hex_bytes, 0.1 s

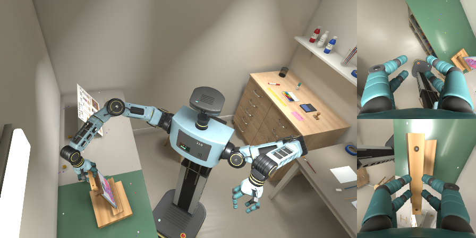R -342 1166 694, 24 96 11, -86 27 -43, 17, tips 19 -16 130, 19 17 130, -19 17 131, -19 -16 130. L 374 914 447, -16 95 -26, -96 -9 27, 36, tips 19 26 131, 19 -26 131, -19 -26 131, -19 26 131. Base. Camera 1589, 8 70 71, 99 -12 0

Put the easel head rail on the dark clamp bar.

7FF80481F800800800FB6800800800800800800800800800800800800800800800800800800ACD800800800800800800800800800800800800800800800
